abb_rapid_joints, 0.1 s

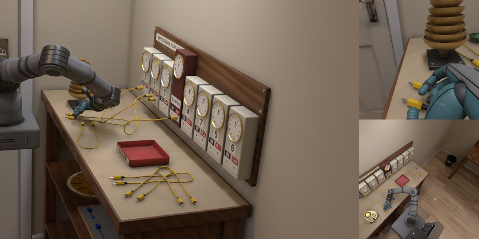R joints 61 62 60 110 -3 65 -55, 329 80 27, -70 25 -67, 34 94 0, 13, tips 14 22 91, 14 58 91, 5 37 63. Torso joints 533. Base. Camera -142 -1950 760, 39 86 -33, 92 -38 9
MoveAbsJ [61.0,62.1,60.3,110.3,-2.6,64.6,-54.9], vmax, fine, tool0;
g_MoveTo 12.7;
Set_thumb [14.1,22.0,90.9];
Set_index [14.3,57.6,91.4];
Set_middle [5.4,37.0,62.6];
Set_torso [532.9];
Set_base [0.0,0.0,0.0];

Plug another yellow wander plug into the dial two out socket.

MoveAbsJ [61.4,63.7,58.6,114.5,-1.9,55.7,-54.3], vmax, fine, tool0;
g_MoveTo 12.4;
Set_thumb [14.1,22.1,90.9];
Set_index [14.4,57.3,90.9];
Set_middle [5.4,37.0,62.5];
